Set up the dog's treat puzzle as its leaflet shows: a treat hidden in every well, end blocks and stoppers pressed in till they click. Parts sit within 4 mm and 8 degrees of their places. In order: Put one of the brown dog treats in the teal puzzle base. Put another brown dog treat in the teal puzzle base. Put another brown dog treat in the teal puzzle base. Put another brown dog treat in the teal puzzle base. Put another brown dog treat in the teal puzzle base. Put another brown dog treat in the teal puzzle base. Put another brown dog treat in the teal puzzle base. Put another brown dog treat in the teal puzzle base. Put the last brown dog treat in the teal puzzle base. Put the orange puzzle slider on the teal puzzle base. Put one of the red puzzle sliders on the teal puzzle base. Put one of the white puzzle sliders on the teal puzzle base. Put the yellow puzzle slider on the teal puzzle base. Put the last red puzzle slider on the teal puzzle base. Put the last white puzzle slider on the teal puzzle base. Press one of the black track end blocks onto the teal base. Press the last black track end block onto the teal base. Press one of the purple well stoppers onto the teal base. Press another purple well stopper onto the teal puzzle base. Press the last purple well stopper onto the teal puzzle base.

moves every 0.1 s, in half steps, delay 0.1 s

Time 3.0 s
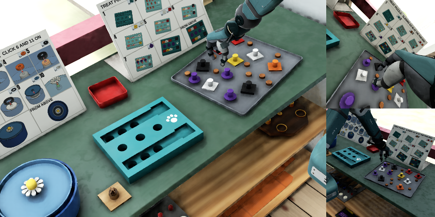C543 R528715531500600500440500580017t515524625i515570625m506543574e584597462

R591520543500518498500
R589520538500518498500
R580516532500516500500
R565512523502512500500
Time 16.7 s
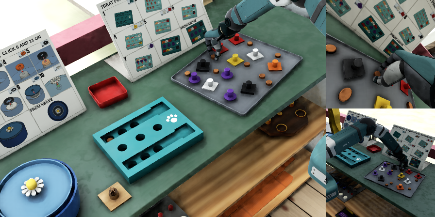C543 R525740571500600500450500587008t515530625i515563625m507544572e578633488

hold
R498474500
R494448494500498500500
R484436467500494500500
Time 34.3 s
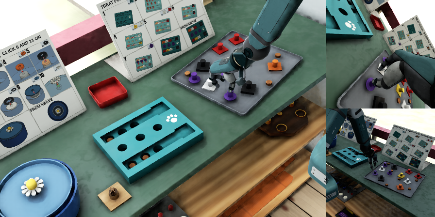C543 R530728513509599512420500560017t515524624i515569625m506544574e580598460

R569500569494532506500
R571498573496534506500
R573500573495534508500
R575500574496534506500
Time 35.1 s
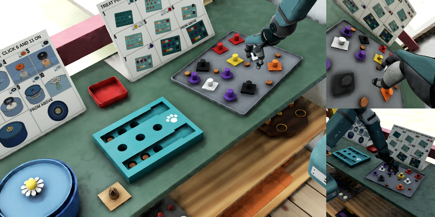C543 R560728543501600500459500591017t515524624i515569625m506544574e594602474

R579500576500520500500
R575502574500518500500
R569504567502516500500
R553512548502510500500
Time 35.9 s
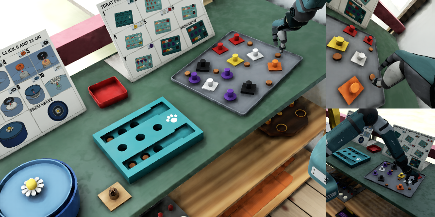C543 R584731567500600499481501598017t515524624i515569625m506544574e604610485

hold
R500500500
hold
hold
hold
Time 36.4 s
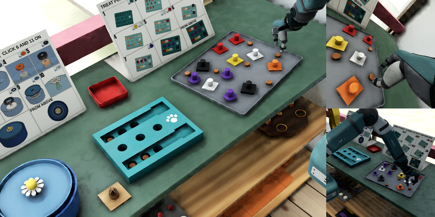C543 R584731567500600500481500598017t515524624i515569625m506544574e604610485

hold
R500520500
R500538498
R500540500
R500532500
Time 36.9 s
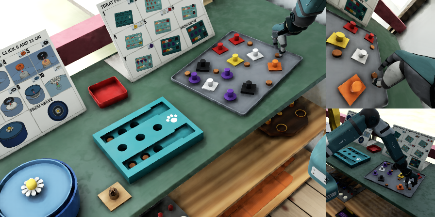C543 R584737567500600500481500598017t515524624i515569625m506544574e604613487

R500518498
hold
hold
Rt500504500i500495500
Ri500491500
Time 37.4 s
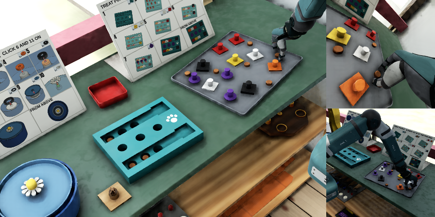C543 R584740567500600500481500598017t515524624i515570625m506544574e604616489

Rt500504500i500496500
Rt500503500i500495500
Rt500503500
Rt500503500
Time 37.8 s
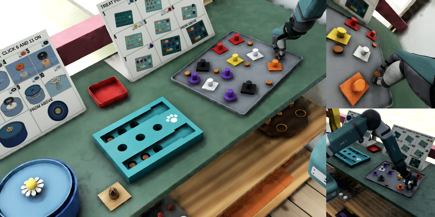C543 R584740567500600500481500598010t515529624i515564625m506544574e604615489

Rt501500500
Rt500501500i500497499m500500498
Rt500502499i500496499m500500497
hold
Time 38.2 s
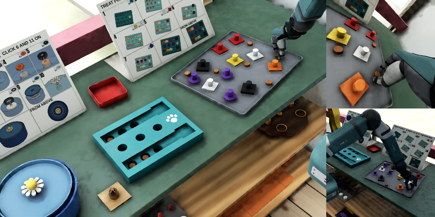C543 R584740567500600500481500598009t515529624i515563626m506544574e604615489

Rt500503499m500500498
hold
hold
R500476500
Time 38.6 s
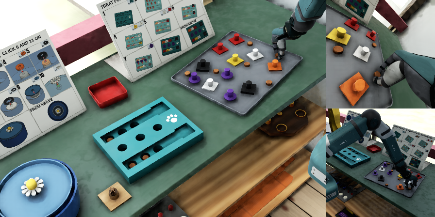C543 R584740567500600500481500598009t515529624i515562625m506544571e604615489

R494450496500498500500
R473436480500494500500
R451438462500490500500
R434460447498484500500
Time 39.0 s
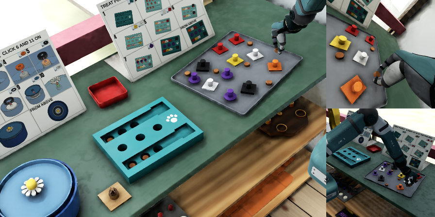C543 R580729563500600500478500597008t515529624i515562625m506544571e602606481

R422482438498482500500
R416496436500480500500
R413500434500480500500
R413500432498480500500
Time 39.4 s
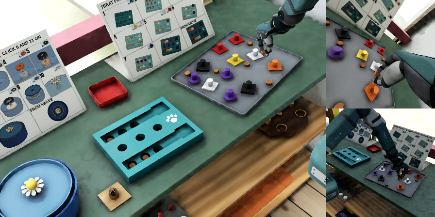C543 R566725552500600501466500594008t515529624i515562625m506544571e597603476

R413500434500480500500
R413500434500478500500
R413500432498478500500
R413500432500478502500
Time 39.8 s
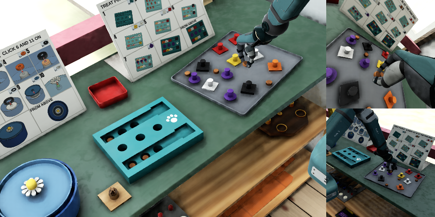C543 R548725538500600500451500587008t515529624i515562625m506544571e589600470

R413500432500478502500
R413500432498478500500
R413500432498478500500
R413500432500478502500
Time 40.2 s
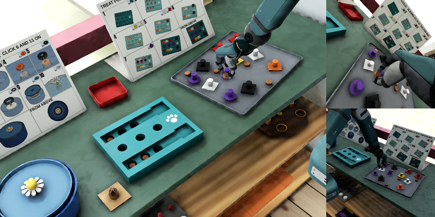C543 R530725523501600500437500578008t515529624i515562625m506544571e582600464

R413500432500478502500
R413500432500478500500
R415500432500480500500
R415500430498480502500
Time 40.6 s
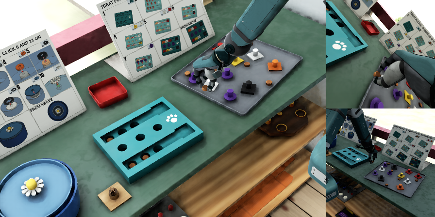C543 R511725509500600500425500566008t515529624i515562625m506544571e574601458

R415498430500480502500
R415500430500480500500
R415500430500480500500
R415500432500482502500
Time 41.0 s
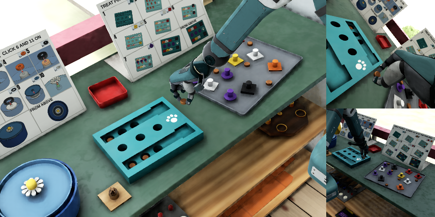C543 R493725494500600500416500554008t515529624i515562625m506544571e566604452

R417500430500482502500
R417500430500482500500
R417500432500484500500
R417500432500484502500
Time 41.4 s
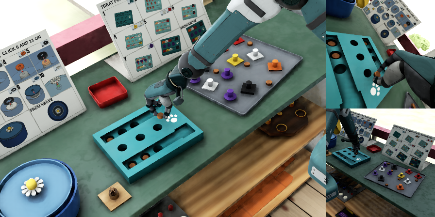C543 R472725478501600500408501539008t515529624i515562625m506544571e555610445

R417498432500484502500
R420502434500486500500
R426506439500488500500
R445514454500490502500
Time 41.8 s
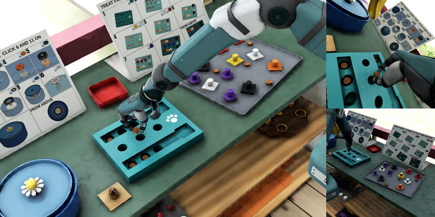C543 R457726465501600500405501530008t515529624i515562625m506544571e549616440

R466520470500494502500
R485514485
hold
hold
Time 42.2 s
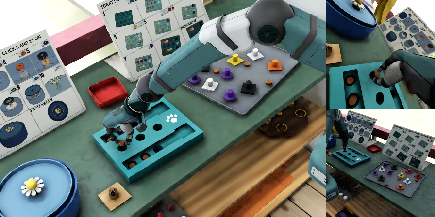C543 R448729458501600500403501525008t515529624i515562625m506544571e545622438

hold
R500500500
hold
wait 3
R498508500
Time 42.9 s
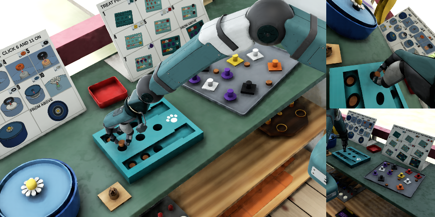C543 R448729458500600500403500525008t515529624i515562625m506544571e545622438

R498516500
R498516500
R500514500t500502500i500498500
Rt500501500i500499500
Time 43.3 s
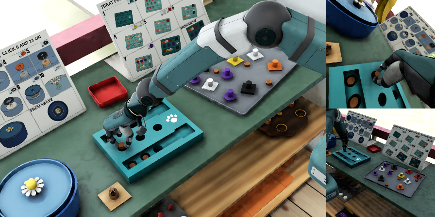C543 R447732458500600500403500525008t515529624i515562625m506544571e544624438

Rt500499500i500501500
Rt500497500i500503500
Rt500497500i500504500
hold
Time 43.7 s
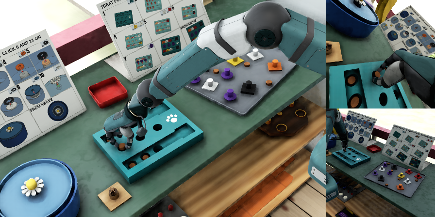C543 R448732458500600500403500525011t515527624i515563626m506544571e543625438

Rt500501500
hold
Ri499502500
hold
Ri499502500
hold
Ri500502500
R502498502
R511484511500502500500
R524470526500504500500i500501500m500500501
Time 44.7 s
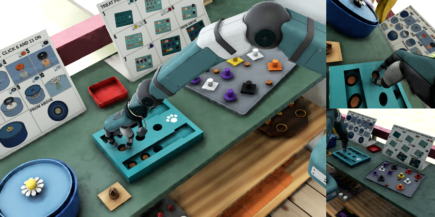C543 R448732458500600500403500525013t515527624i515567625m506544571e544625438

R542474551500510500500t500499500m500500502
R561490571500514500500m500500502
R570498581500518500500m500500502
R572498581498518500500t500497500i500502500
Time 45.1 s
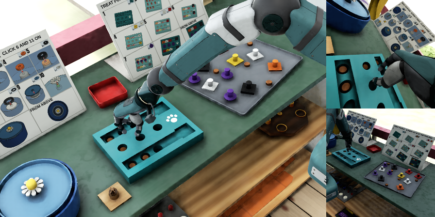C543 R459728471499600500406500533014t515527624i515568625m506544573e551616444

R572498583498520500500
R572500585498520500500m500500501
R572500585498520500500
R574502583498520500500
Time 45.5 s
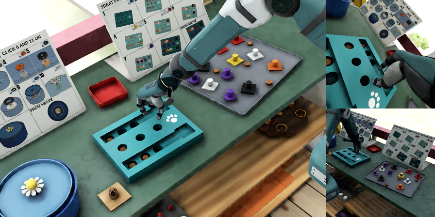C543 R474728488499600499412500548017t515524624i515569625m506544574e557612451

R574500585500522500500
R574500585498522500500
R574500585498522500500
R574500585500522500500
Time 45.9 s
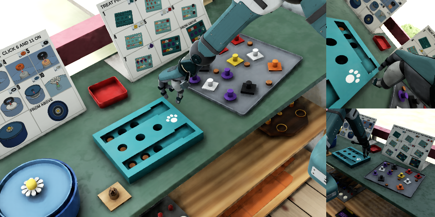C543 R488728504498600498420500560017t515524624i515570625m506544574e563610457

R576500586500522502500
R576500584500524502500
R576500584498524500500
R576500586498522500500
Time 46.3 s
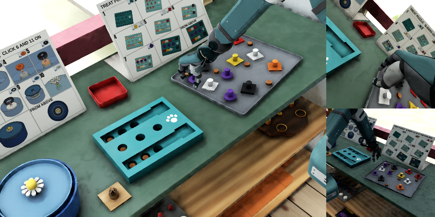C543 R504728522497600497432500573017t515524624i515570625m506544574e570609465

R574500585500522500500
R574498583500522502500
R576500584500522502500
R576500584500522500500
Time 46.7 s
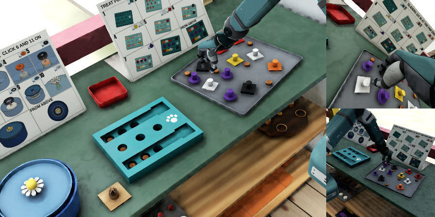C543 R519728540495600497445500584017t515524624i515570625m506544574e577610472

R576500584500520500500
R576500584500520500500
R576500584500520502500
R574500582502520502500
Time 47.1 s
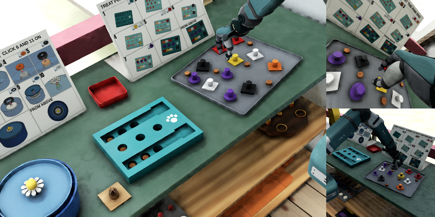C543 R535728558494600497459501591017t515524624i515570625m506544574e584613480

R574498582502518500500
R574500582500516500500
R575502580500516500500
R567504573502514500500
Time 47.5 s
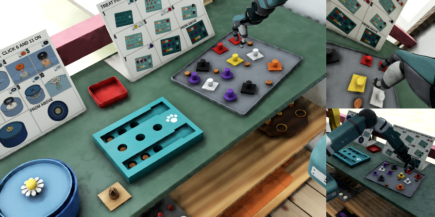C543 R553728578493600497474501597017t515524624i515570625m506544574e592621489

R550514554502510500500
R532522532
R515516515
R506504504500500500500
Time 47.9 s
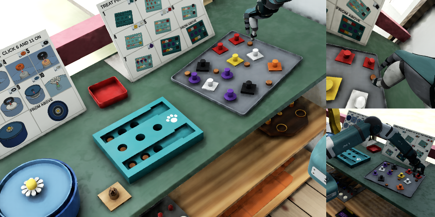C543 R562731588493600498480500598017t515524624i515570625m506544574e595626493

hold
hold
hold
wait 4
R498520500
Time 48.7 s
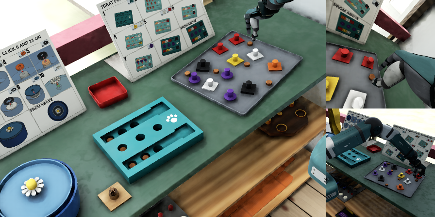C543 R562731589493600498480500598017t515524624i515570625m506544574e595627493

R498540500
R498542502
R498532500
R498516498
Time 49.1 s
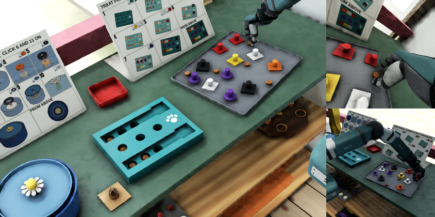C543 R562739589493600498480500598017t515524624i515570625m506544574e595632496

hold
R500502500
Rt501505500i500496500
hold
Rt500505500i500495500
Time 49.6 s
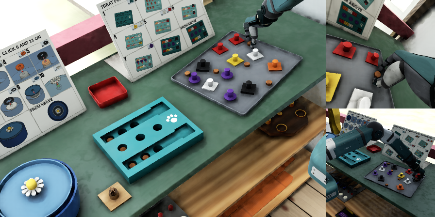C543 R562740589493600499480500598013t515527624i515568625m506544574e594633496

Rt500504500i500495500
Rt500504500i500495500
Rt500499500i500499500
Rt500501500i500497499m500500499
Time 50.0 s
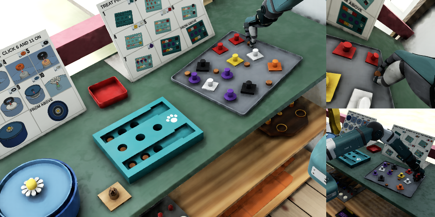C543 R562740589493600499480500598008t515531624i515565626m506544574e594633496

Rm500500498
Rt500503499i500496499m500500497
hold
Rm500500498
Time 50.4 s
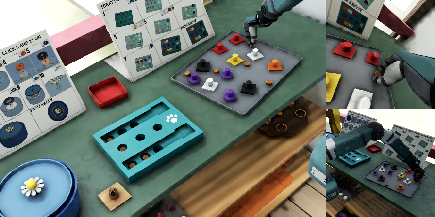C543 R562740589493600499480500598008t515530624i515563625m506544572e594633496

hold
hold
R500474498
R498446494
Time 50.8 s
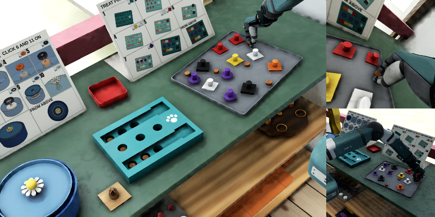C543 R562739588493600498480500598008t515530624i515563625m506544571e594633496

R482434473500496500500
R460440449500490500500
R441462430500486500500
R433484421500484500500
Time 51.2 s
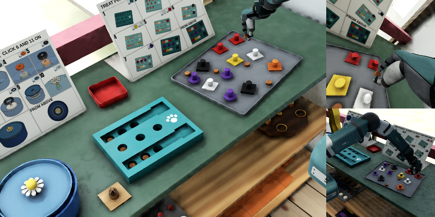C543 R554726578493600499474500597008t515530624i515563625m506544571e592619488

R430496417498484500500
R426500417498484500500
R426500415498482500500
R426500415500482500500
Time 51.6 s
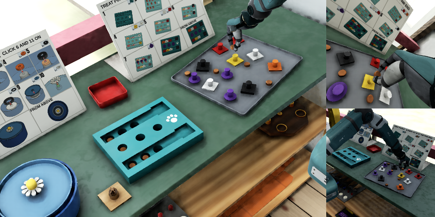C543 R539725560494600498462500592008t515530624i515563625m506544571e586612480

R426500415500482500500
R424500414498482500500
R424500414498480500500
R426500415500480500500
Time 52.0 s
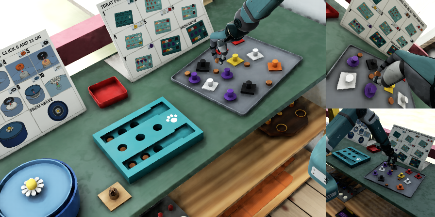C543 R525725544494600497451500587008t515530624i515563625m506544571e581609474

R426500415500480500500
R424500414500480500500
R426500415498480500500
R426500413498480500500
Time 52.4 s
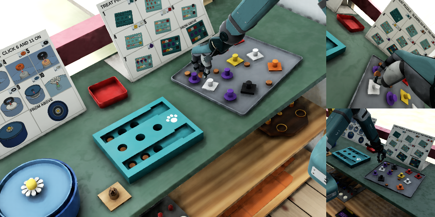C543 R508725523495600496436500577008t515530624i515563625m506544571e572607465

R426500413500480500500
R426500413500478500500
R426500413500480500500
R426500413500480502500
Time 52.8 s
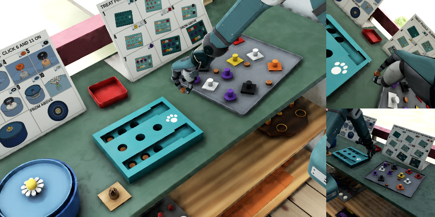C543 R492725505496600495425500566008t515530624i515563625m506544571e565607457

R426500413500480502500
R426500413500480500500
R426500413498480500500
R428500413500482500500
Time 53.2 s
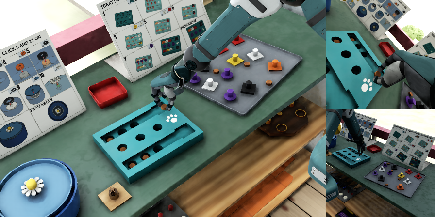C543 R478725489497600495416500555008t515530624i515563625m506544571e560608451

R430500415500482502500
R435504421500484502500
R452514440500488500500
R469520462500492500500
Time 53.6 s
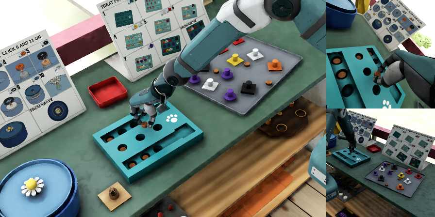C543 R464726472497600494410500543008t515530624i515563625m506544571e553612444

R485514481
R496504494
hold
hold
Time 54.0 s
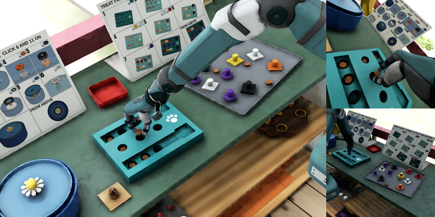C543 R461729468497600494409500541008t515530624i515563625m506544571e550615442

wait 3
R500500500
hold
hold
R500508498
R500516498
R498516500
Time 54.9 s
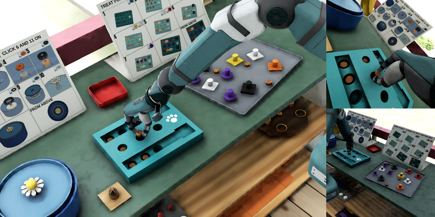C543 R461730468497600494409500541008t515530624i515563625m506544571e550616442

R500514500t500502500i500498500
Rt500501500i500499500
Rt500499500i500501500
Rt500497500i500503500
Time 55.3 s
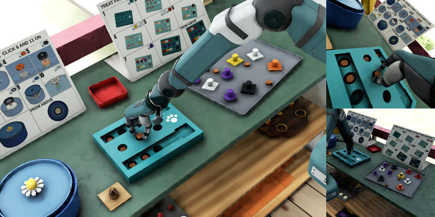C543 R461732468497600494409500541008t515530624i515563626m506544570e549618443

R500500500500500500500
hold
Ri500502500
hold
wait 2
